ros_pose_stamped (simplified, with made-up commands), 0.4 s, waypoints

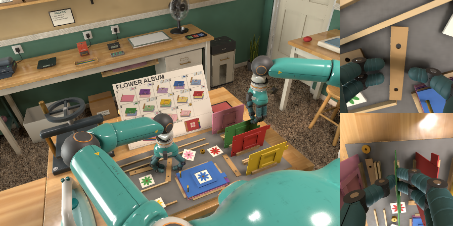R 473 -276 1009, 1 1 -100, -100 1 -1, 0, tips 0 -7 144, 12 6 146, -12 6 146. L 471 109 895, 0 2 -100, -41 -91 -2, 32, tips 0 25 129, 12 -24 131, -12 -24 131. Base. Camera -157 262 1638, 78 -23 -59, -35 -93 -10
right_pose: {position: {x: 0.4732, y: -0.2759, z: 1.0093}, orientation: {x: -0.702, y: 0.712, z: -0.002, w: 0.007}}
right_gripper: {position: 0.0000}
right_thumb: {thumb_x: 0.0000, thumb_y: -0.0069, thumb_z: 0.1445}
right_index: {index_x: 0.0115, index_y: 0.0063, index_z: 0.1457}
right_middle: {middle_x: -0.0115, middle_y: 0.0063, middle_z: 0.1458}
left_pose: {position: {x: 0.4706, y: 0.1089, z: 0.8953}, orientation: {x: -0.978, y: 0.209, z: 0.001, w: 0.009}}
left_gripper: {position: 0.0316}
left_thumb: {thumb_x: 0.0000, thumb_y: 0.0250, thumb_z: 0.1294}
left_index: {index_x: 0.0115, index_y: -0.0236, index_z: 0.1310}
left_middle: {middle_x: -0.0115, middle_y: -0.0239, middle_z: 0.1309}
base: {forward: 0.0000, left: 0.0000, turn_left: 0.000}

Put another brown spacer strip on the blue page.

right_pose: {position: {x: 0.4729, y: -0.2761, z: 1.0095}, orientation: {x: -0.702, y: 0.712, z: -0.002, w: 0.008}}
right_thumb: {thumb_x: 0.0000, thumb_y: 0.0142, thumb_z: 0.1321}
right_index: {index_x: 0.0115, index_y: -0.0099, index_z: 0.1381}
right_middle: {middle_x: -0.0115, middle_y: -0.0116, middle_z: 0.1360}
left_pose: {position: {x: 0.4706, y: 0.1088, z: 0.8937}, orientation: {x: -0.978, y: 0.208, z: 0.001, w: 0.009}}
left_gripper: {position: 0.0088}
left_thumb: {thumb_x: 0.0000, thumb_y: 0.0119, thumb_z: 0.1294}
left_index: {index_x: 0.0115, index_y: -0.0116, index_z: 0.1309}
left_middle: {middle_x: -0.0115, middle_y: -0.0119, middle_z: 0.1309}
base: {forward: -0.0001, left: 0.0002, turn_left: 0.000}
